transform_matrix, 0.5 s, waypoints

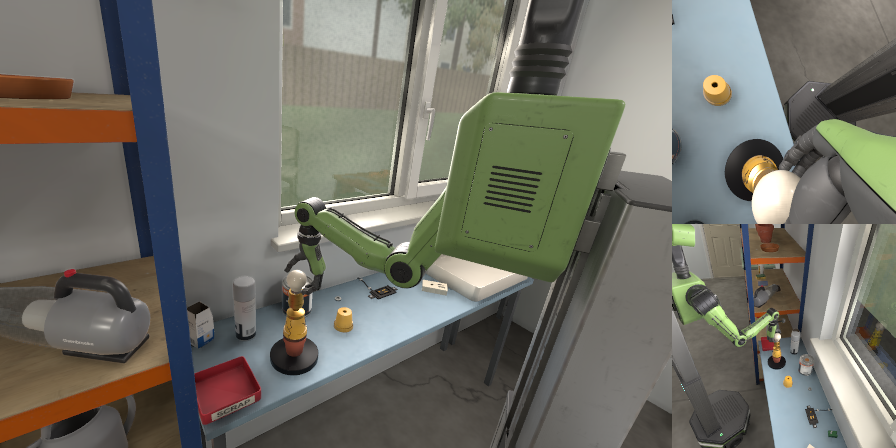R 527 -169 296, 59 13 -80, -78 -15 -60, 62, tips 15 8 125, 22 85 125, 4 85 125, -12 85 121. Base. Camera 55 555 812, 42 -83 -36, -88 -47 7
matrix: 0.194 -0.784 0.590 0.527 -0.981 -0.146 0.129 -0.169 -0.015 -0.604 -0.797 0.296; gripper: 0.062; thumb: 0.015 0.008 0.125; index: 0.022 0.085 0.125; middle: 0.004 0.085 0.125; ring: -0.012 0.085 0.121
base: 0.000 0.000 0.000

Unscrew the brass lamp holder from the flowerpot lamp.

matrix: 0.338 -0.751 0.567 0.528 -0.941 -0.267 0.208 -0.170 -0.005 -0.604 -0.797 0.296; gripper: 0.051; thumb: 0.015 0.014 0.125; index: 0.022 0.082 0.125; middle: 0.004 0.077 0.125; ring: -0.012 0.077 0.121
